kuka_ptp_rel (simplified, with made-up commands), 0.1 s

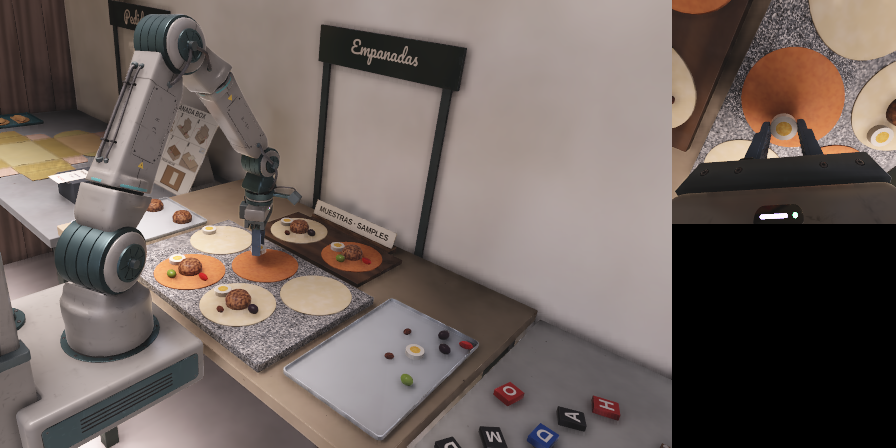R joints -22 26 -12 119 8 36 57, 481 90 881, -1 -1 -100, -79 -62 1, 37. Torso joints 491. Base. Camera -276 -778 1489, 70 58 -42, 67 -74 9

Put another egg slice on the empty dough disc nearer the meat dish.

PTP_REL {A1 -0.72, A2 0.79, A3 0.20, A4 0.00, A5 0.09, A6 -1.05, A7 0.65}
GRIP(34.8)
